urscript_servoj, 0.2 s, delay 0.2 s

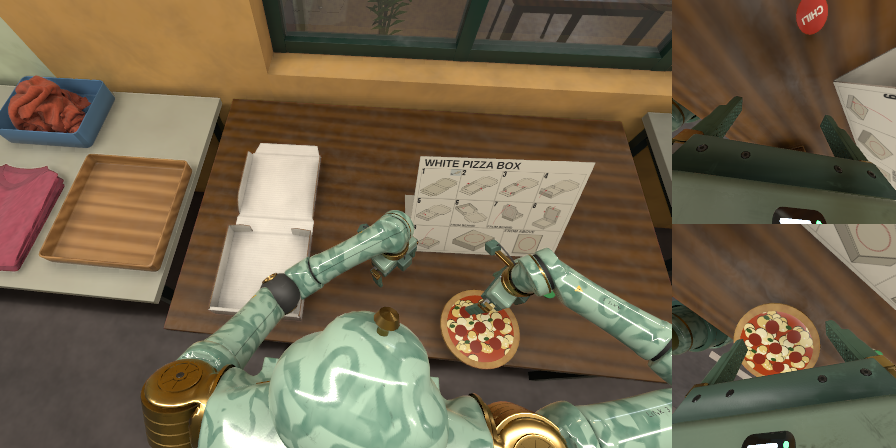R joints 106 79 -113 129 -117 81 -25, 362 -309 141, 5 16 -99, 78 -62 -6, 110. L joints 52 -8 -55 83 92 -136 -16, 420 -97 93, -5 -15 -99, 74 -67 7, 110. Torso joints 331. Base. Camera 108 0 997, 42 7 -90, 11 -99 -3
servoj([1.8450, 1.3731, -1.9800, 2.2529, -2.0479, 1.4078, -0.4299]) # right
rq_move(0) # right
servoj([0.9051, -0.1471, -0.9543, 1.4409, 1.5988, -2.3698, -0.2846]) # left
rq_move(0) # left
set_torso([0.331])
set_base([0.000, 0.000, 0.0000])

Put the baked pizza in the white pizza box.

servoj([1.7892, 1.7501, -2.0262, 2.2825, -2.0406, 1.3493, -0.9705]) # right
servoj([0.8830, -0.2550, -1.0648, 1.4225, 1.5225, -2.2359, 0.0321]) # left
set_base([0.000, 0.000, 0.0002])
